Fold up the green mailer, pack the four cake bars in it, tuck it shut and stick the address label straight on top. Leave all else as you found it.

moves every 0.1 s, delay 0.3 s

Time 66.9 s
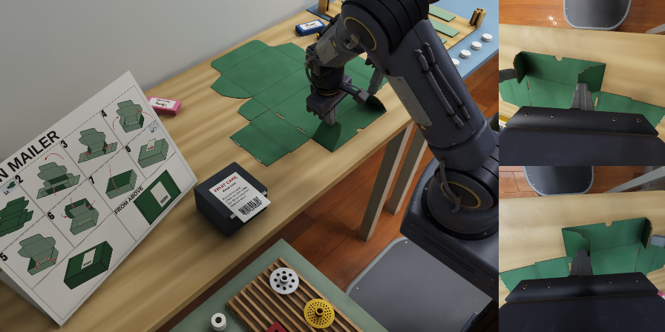C549 R581691482479596480430471434000e642575482 L552691455521596520431529434000e545579388

R500509498 L502509500
R500506499 L502506500
L501503500
R501501499 L501501500
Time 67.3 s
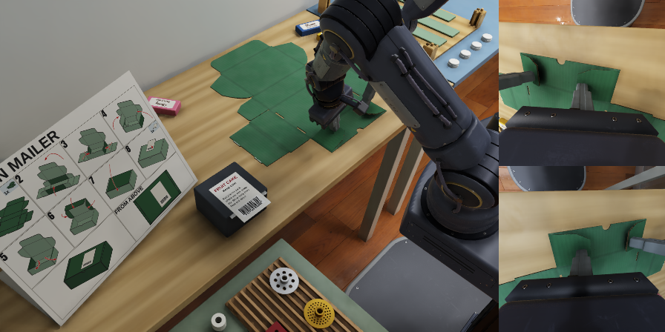C549 R577700479475594477432466435000e637580487 L555699458525594524432534435000e540585392

R501493500 L500494499
R503484501 L499484498499500500500
R509473507503500497500 L493473492497500503500
R517468513505500494500 L486468485495500506500
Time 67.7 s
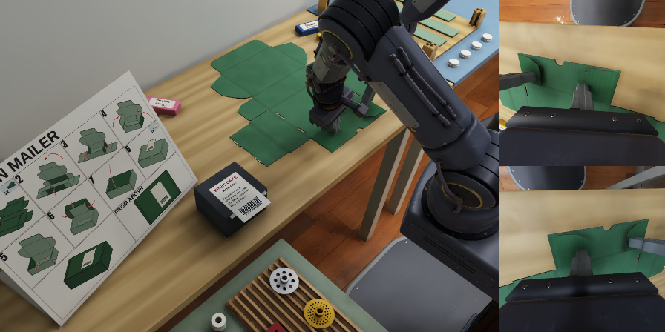C549 R577701479475594477432466435000e636581487 L555700458524594524432534435000e540585393

R523470520507500492500 L478471478493500508500
R526477527508500491500 L472477476492500509500
R516479533506500494500 L467478488494500506500
R503478539504500496500 L462478502496500504500
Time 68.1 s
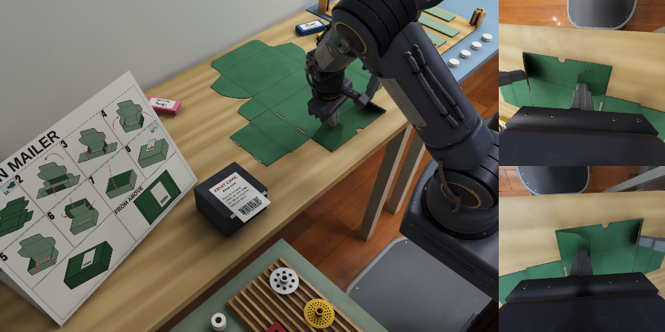C549 R581691482479596480430471434000e642574482 L552691455521596520431529434000e545579388

R493486544503500496500 L458486511497500503500
R488496546504500496500 L456496516496500504500
R486502546504500496500 L455502518496500505500
R487503547505500495500 L455503518496500505500
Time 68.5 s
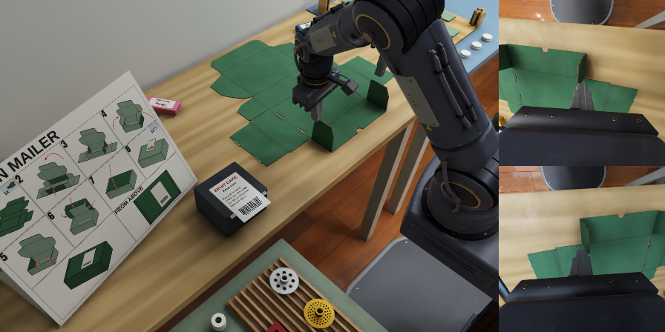C549 R587681495488599489428483432000e647570478 L538681449512599512429517432000e549575383

R486503548505500495500 L454503518496500505500
R486504546505500496500 L456504518496500505500
R484509543504500497500 L459509520497500505500
R482516540503500497500 L462515522498500504500
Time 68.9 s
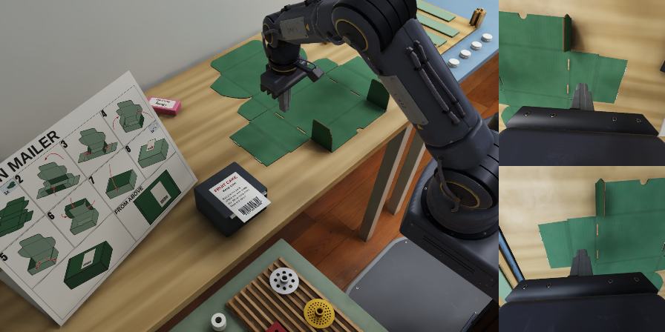C549 R581681515494600494427492432000e638577484 L518681456506600506428508431000e543582392

R479524533 L468523524
R479527527 L475528522499500501500
R487519515 L486520514
R496506504 L496506505
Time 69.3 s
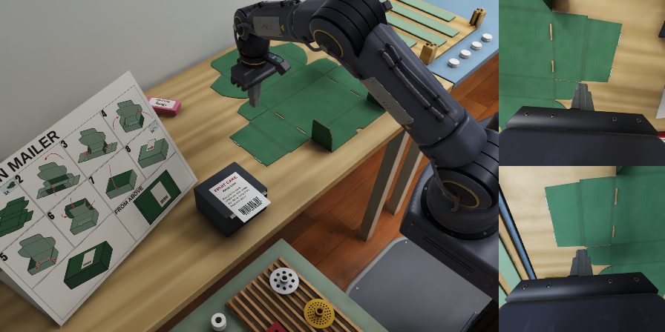C549 R574685534500600499427500432000e627589491 L500685465500600501427501431000e537593404

hold
hold
L501500500
hold
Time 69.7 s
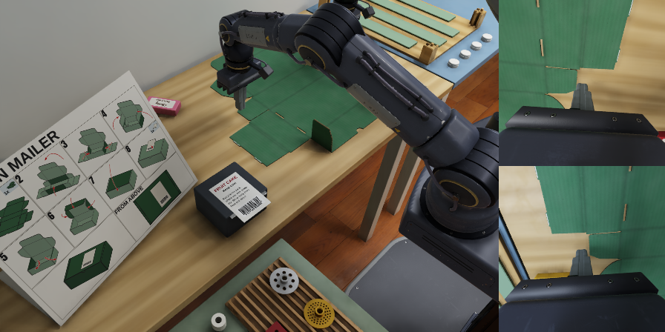C549 R568693542501600499427500432000e621600495 L493693471500600499427500431000e534604411

R501502499 L501502500
R499516499 L500516500
R498529498 L499529501501501500500e491520504
R498527498500501501500 L499527501
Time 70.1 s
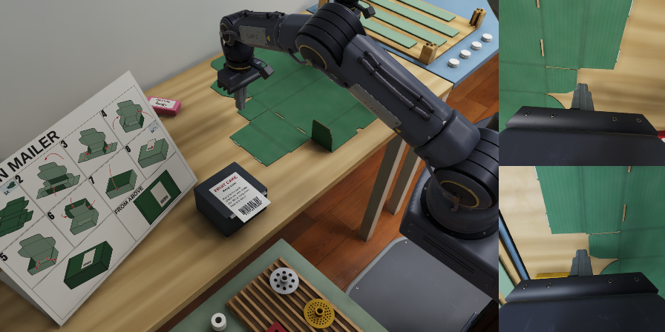C549 R568693541500600500427500431000e621600495 L493693471500600500427499431000e534604411

R500516498 L500516500
R500505498 L504505501
R498500497 L505500502
R497500497 L504499502
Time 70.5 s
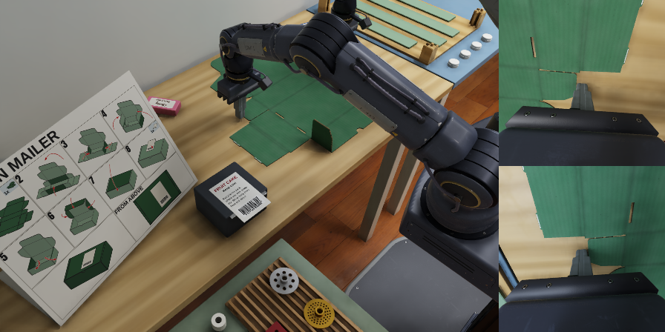C549 R567702541500600500427500432000e619605497 L492702472500600500427500432000e532609412

R499499498 L502499501
R499495498 L502495501
R499491498 L503491501
R498485497 L504485502
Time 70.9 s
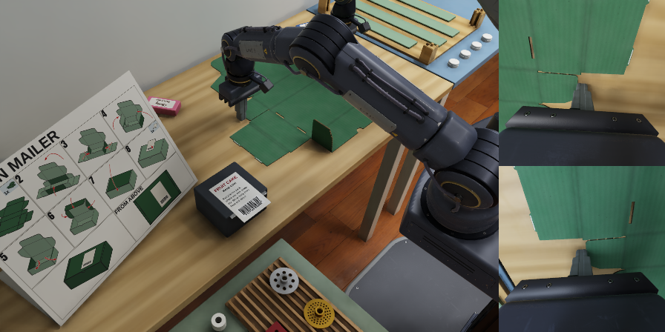C549 R566704540500600500426500432000e619605497 L493704472500600500427500432000e532610413

R496481496 L505481504
R493477492 L508477507
R490475489 L512475510501500499500
R484474484497499504500 L518474515504500496500
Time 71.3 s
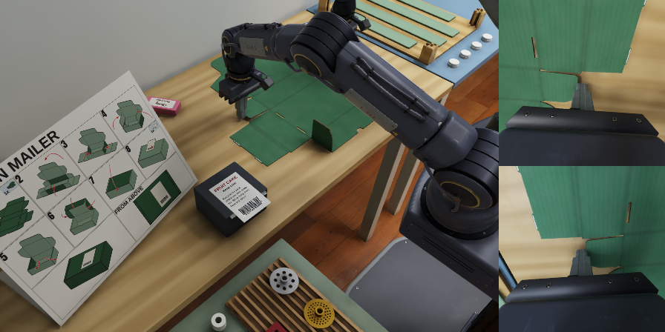C549 R566701540500600500426500432000e619604496 L494701473499600500427499432000e533608413

R480479480494499507500 L522478518506500493500
R476485476492500508500 L526484522507500491500
R474491475492500508500 L528491524508500491500
R473497475492500509500 L530500525508500492500
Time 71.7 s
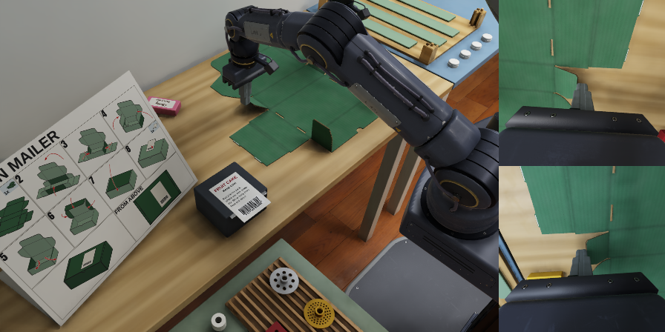C549 R562691537498600499427498432000e620599493 L497691476501600502427502432000e535604413

R475505476493500509500 L528508524508500492500
R477513478493500509500 L526516522507501492500
R480519481493500508500 L521522518507500492500
R484523485494500506500 L517527514505500494500
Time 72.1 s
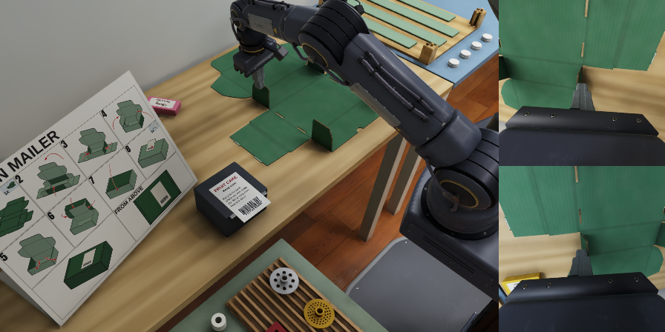C549 R552687527487598488428482433000e620599493 L507686486513598513428518433000e536603413

R489522489496500504500 L512524509504500496500
R494518492 L508518506
R498513496 L505513503
R500509498 L503509501
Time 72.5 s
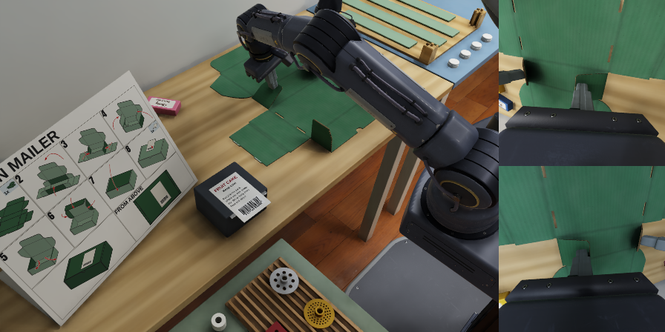C549 R543694519477595479430468435000e618605495 L516694494523595522431532435000e534609415

R500506499 L502506500
R501503499
R501501499 L501501499
R501494500 L501494499
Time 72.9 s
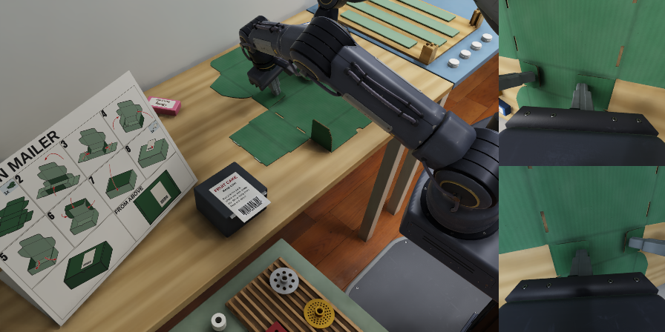C549 R541700517475594477431466436000e616608496 L518700496525594524431534436000e533613416

R503484501 L499484497
R510473507503500498500 L493472492498500503500
R517467513505500495500 L486467485495500506500
R524471520507500492500 L478471479493500508500
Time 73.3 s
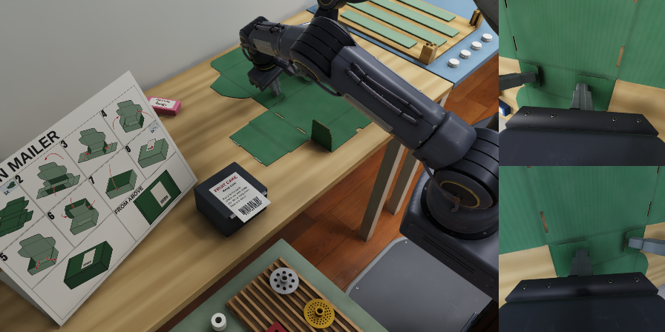C549 R541700517475594477431466436000e616608496 L518700496525594523431534436000e533612416

R529476522508500491500 L474478475492500508500
R531477505507500492500 L486482479494500506500
R533475484505500494500 L498483483496500504500
R534480470504500496500e519461476 L507485485497500503500
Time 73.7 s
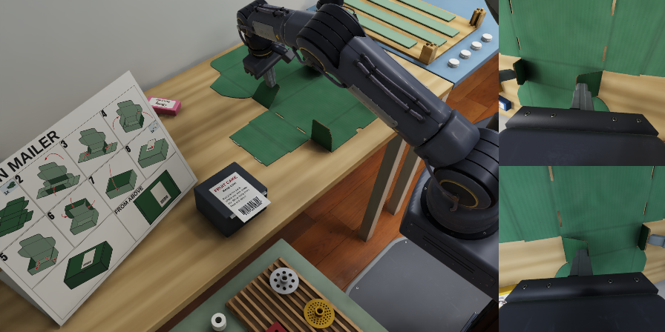C549 R547688523481597483429475434000e619601494 L513688490518597518429525434000e535605414

R533490465503500497500 L510488486497500503500
R532497462502500497500 L513493487497500504500e506486492
R533499461502500497500 L515497487496500504500
R534499460502500497500 L516501486496500504500
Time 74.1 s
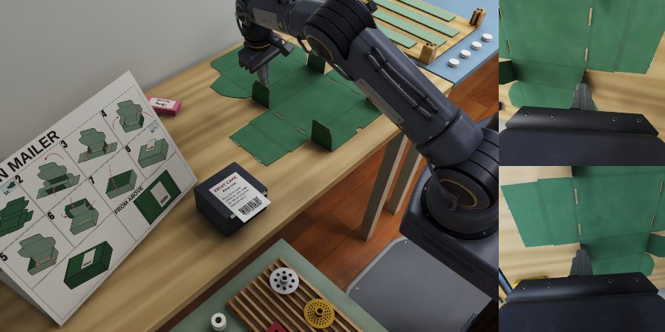C549 R561679519490599491427487433000e627587487 L510681483511599511428516433000e538598410

R533499460502500497500 L517502486496500504500
R532499461502500497500 L516503487496500504500
R533500461503500497500 L515505487496500504500
R533500461503500497500 L513510490498500503500
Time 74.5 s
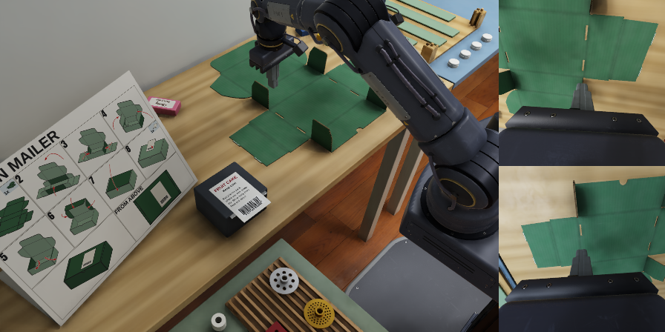C549 R574679503494600495427492432000e636575477 L515680477506600506427508432000e541591407

R533503461502500497500 L510515492499500502500
R529514466501500497500 L505518495
R524524472 L503518497
R514519484 L502512499
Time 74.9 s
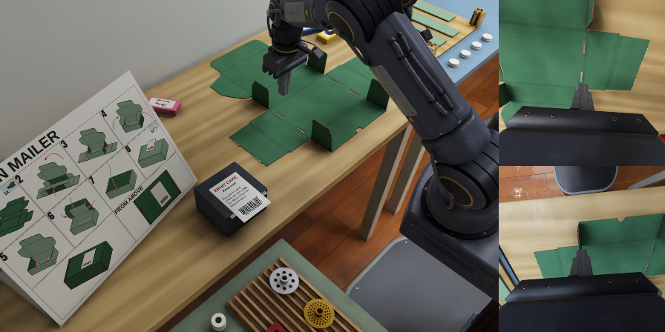C549 R588679487497600499427497432000e644567468 L522683472500600501427501432000e545587406

hold
R502500499
hold
L500499499
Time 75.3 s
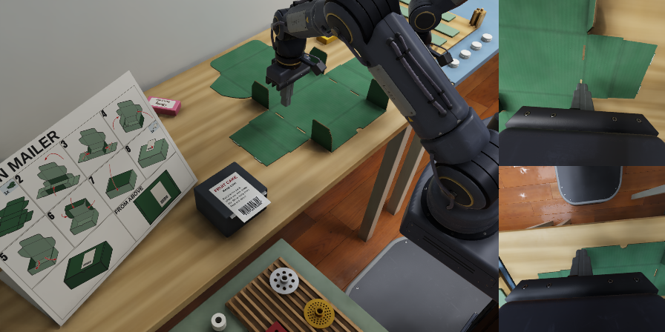C549 R598686475500600500427500432000e645566464 L523690471500600500427500432000e544589408

hold
R500500500 L501501499500500500540
R500508500 L501512499500500500540
R499516501 L501524499500500500540
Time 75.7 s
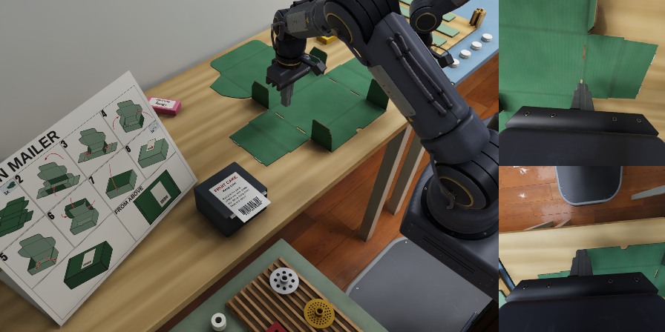C549 R598686475500600500427500432000e645566464 L523690471500600500427500432000e544589408

R499520501 L500526500500500500540
R500518501 L500520500500500500540
R500516500 L501513499500500500540
R500515501 L501509499500500500540
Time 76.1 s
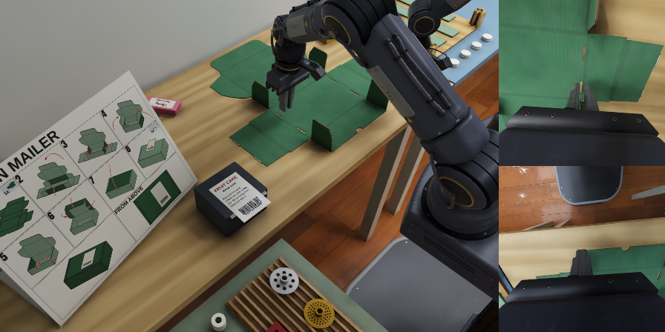C549 R598690476500600500427500432000e642567465 L523695471500600500427500432016e543591410

R499513501 L501506499500500500540
R500510501 L501505500500500500536
R500506500 L501504500
R499504501 L501506499
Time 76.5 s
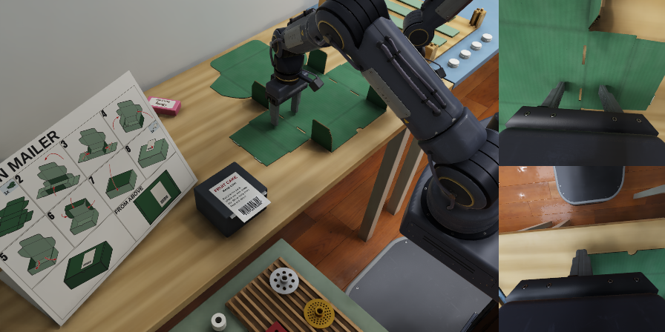C549 R597697476500600500427500432000e635570467 L523702471500600500427500432074e542594412

R498503501 L500509499
R498500502 L500512499
R495490505 L500514498
R492480509 L500516498
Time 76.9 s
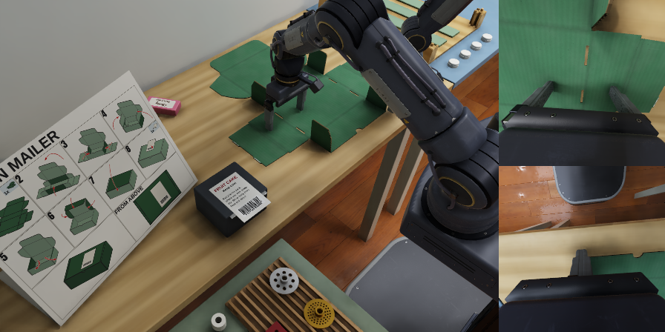C549 R597700477500600500427500432000e632572468 L523703471500600500427500432110e541595413

R492477509499499499500
R491479510499499499500
R487480513499500499500
R484480517499500499500
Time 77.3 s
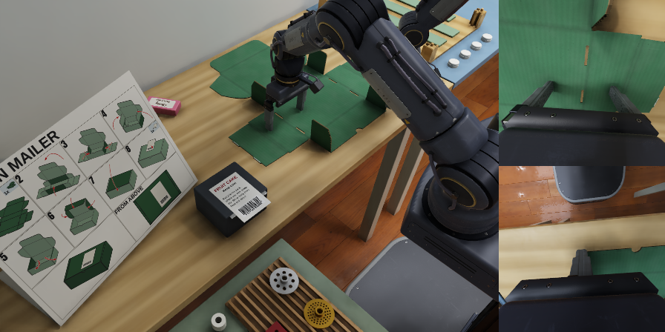C549 R595697478500600500427500432000e634571468 L523703471500600500427500432110e541595413

R482483520498500499500
R480487521498500499500
R480493521499500499500
R480497521 L501516497500502500500
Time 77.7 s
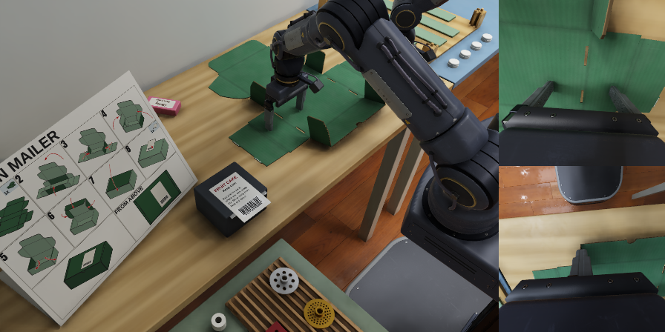C549 R591688483503600497427500432000e638570470 L523703471500600501428500431110e541596413

R482502519499500500500 L501516497503502503500
R484506517499500499500 L501515497506502506500
R486508516499500499500 L501515497508502508500
R488510513499500499500 L501515497509502508500
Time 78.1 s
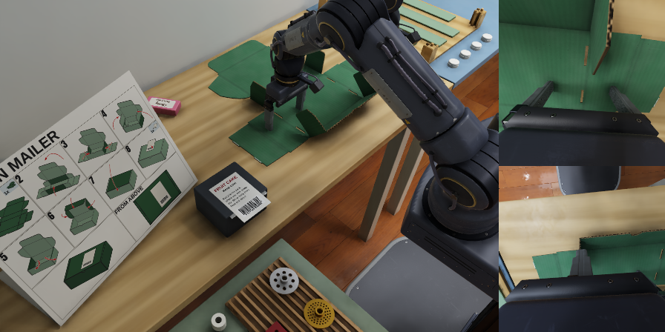C549 R584683491505600495427500432000e635573473 L523703472499600501428500431110e541595413

R494509507 L501515497505502505500
hold
hold
hold
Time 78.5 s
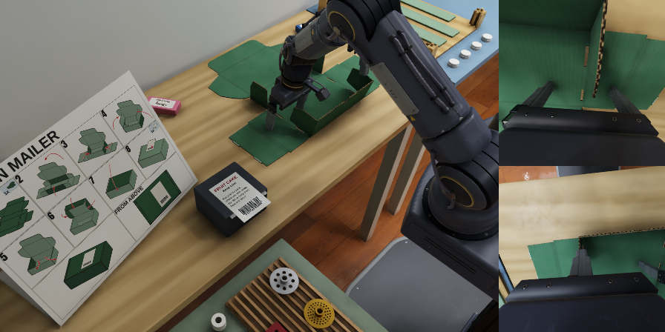C549 R578685497507600493427500432000e630578477 L523703471488598513428500431110e545590411

R498506502499499499500
R495507504499498499500 L501516497500502500500
L501515497503501503500
L501514497506501506500
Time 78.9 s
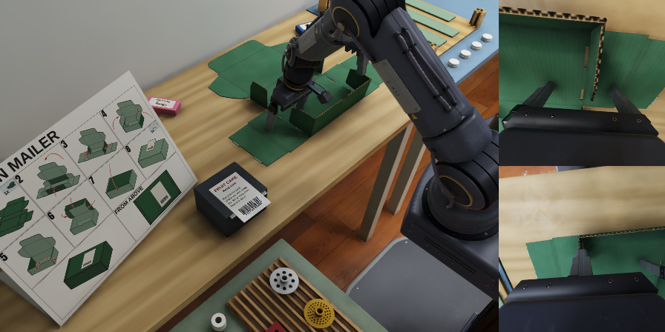C549 R577685498506600493427500432000e629578477 L523702471486598514428500431110e546589411

R501504500 L501514497509501509500
L501514497510501510500
L501514497510501509500
R500502500501500500500 L501514497508501508500
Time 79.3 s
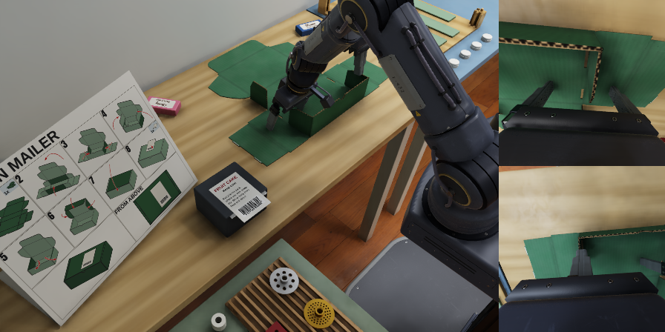C549 R575686499507600493428500431000e628580478 L523702471480596521428500431110e549587412

R497490504506500505500 L501514497505501505500
R490478511511500510500 L501514497
R476479523511500510500
R465489536508499508500
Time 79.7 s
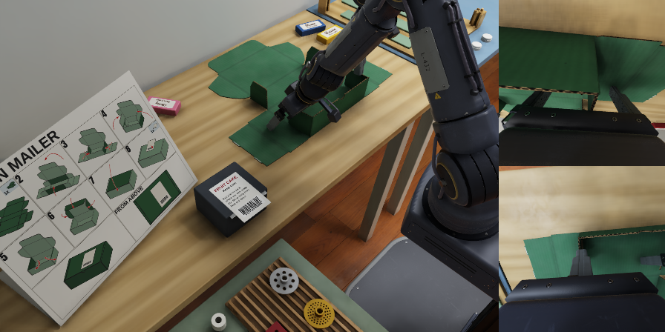C549 R575686499506600494428500431000e627580478 L523702471466587535428500431110e567582422

R460498542506500506500
R458499544507500506500
R459500542507500506500
R458500544507500507500
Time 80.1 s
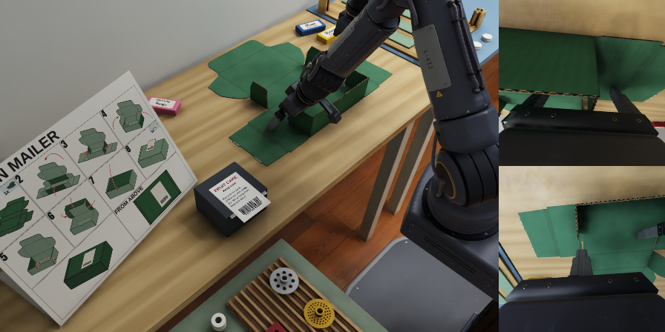C549 R564679511492599508428500430000e629578476 L523702471466587536428500431110e570582424

R459503543507500507500
R462509539507500506500
R474527526500500500500
R488543511494500494500
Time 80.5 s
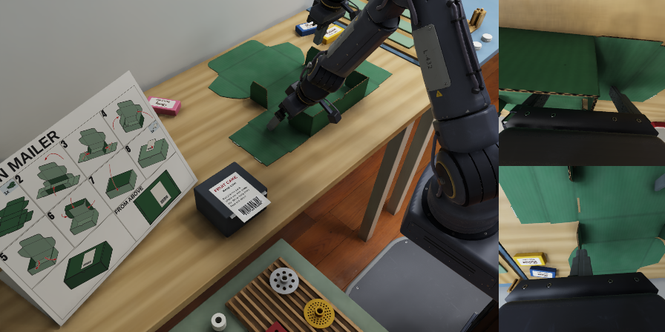C549 R546679529484597517428500431000e619590482 L523702471466587536428500431110e570582424

R498543501493500494500
R502529497
R504519495499500500500
R505514494
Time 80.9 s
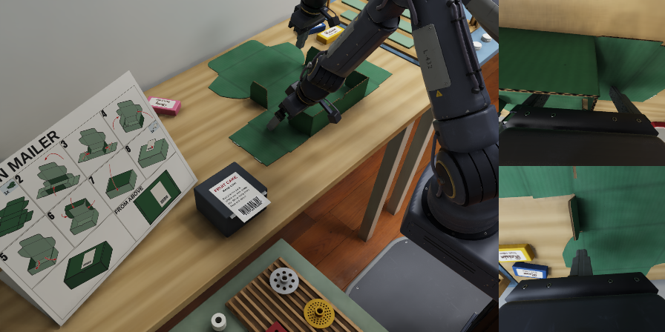C549 R537692539487598514428500431000e609610489 L523702471466587536428500431110e570582424

R507498492501500500500
R509481491502500501500
R509474490503500503500 L501514497
R510477489503500503500
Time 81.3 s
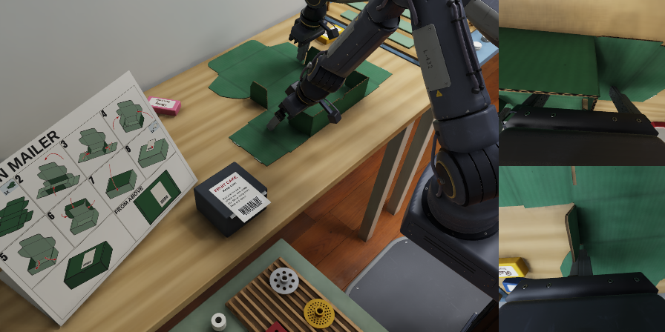C549 R539700537488598513428500431000e608614490 L523702471466587536428500431110e570582424

R512479487504500503500
R513481485504500504500
R516484482504500504500
R518487480504500504500
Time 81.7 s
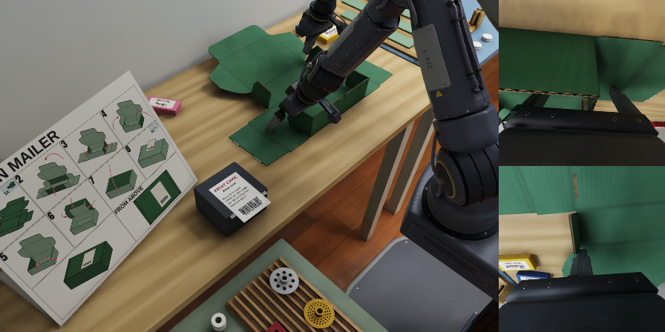C549 R543690533483597517428500430000e612601487 L523702471467587536427500431110e570582423

R519492479504500503500
R518496480503500503500
R518501481503500503500
R517504482503500502500
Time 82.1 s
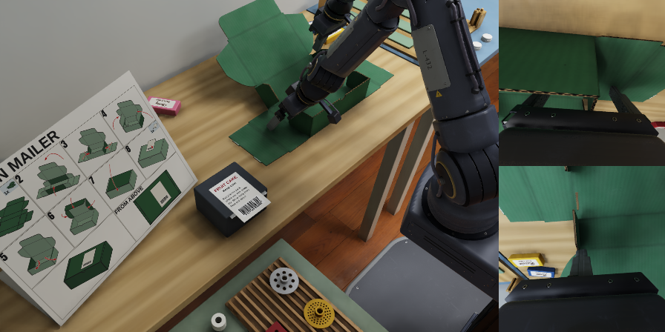C549 R549684526476594524428499430000e619588480 L523702471467587536427500432110e569582423

R515506484503500501500
R513508487502501501500 L499513497500499500500
R510508490 L497506497502498501500
R507508494500500500500 L494500498503497502500
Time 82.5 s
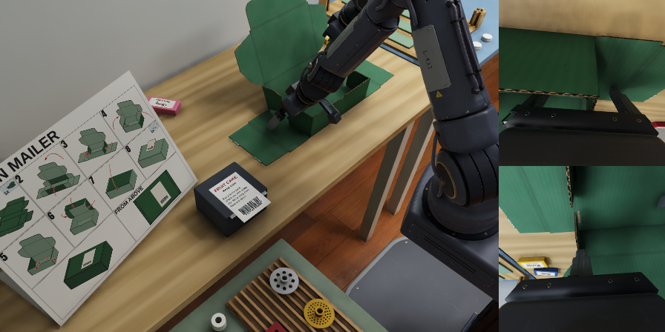C549 R556683519471591529429500430000e624580473 L523702471467587536427500432110e569582423

R504506497 L494498498
hold
L500500500501500501500
hold
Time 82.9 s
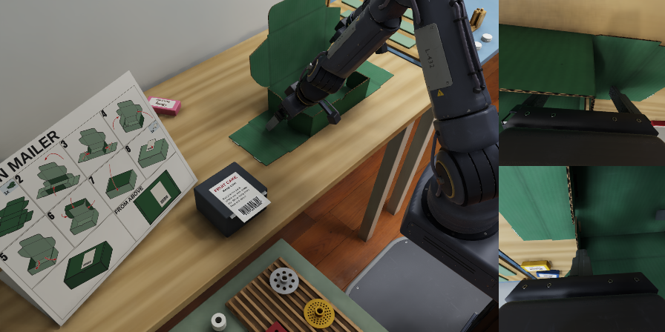C549 R559685516470590531428500430000e625577469 L522701471465586536428500430110e571582424

hold
hold
L500500500500500500460
L500501500500500500460
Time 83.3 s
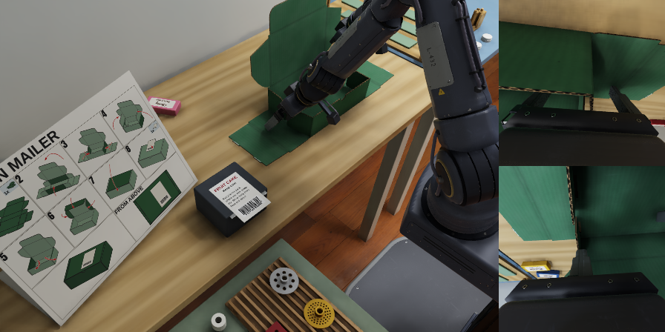C549 R559685516470590531428500430000e625577469 L522701471464586537428500430110e572582425

L500501500501500501460
hold
L501501499500500500460
L501501499500500500460
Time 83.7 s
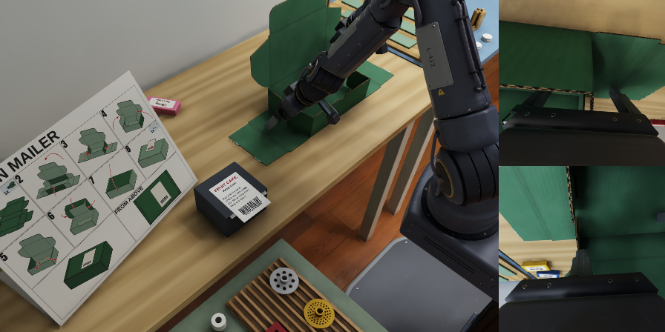C549 R559685516470590531428500430000e625577469 L522701471464586537428500430110e572582425

L500501500501500500460
L500501500501500500460
L500501500500500501460
L500501500500500501466
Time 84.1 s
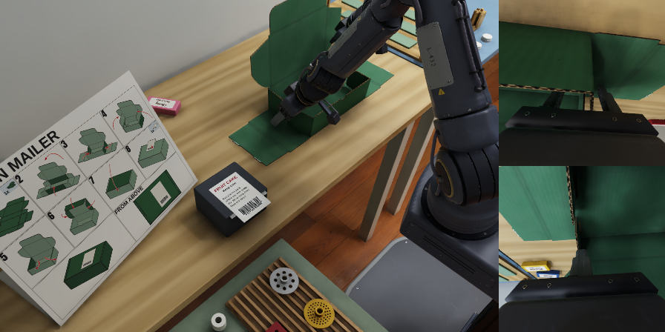C549 R559685516470590531428500430000e625577469 L522701471464586537428500430056e572582425

hold
hold
hold
hold
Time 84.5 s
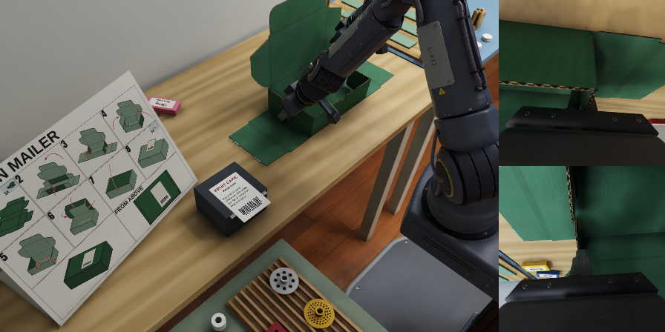C549 R559685516470590531428500430000e625577469 L522701471464586537428500430003e573582425

R517493507500500500540
R534483515500501500540
R544483523501501501540
R546490526502501501540
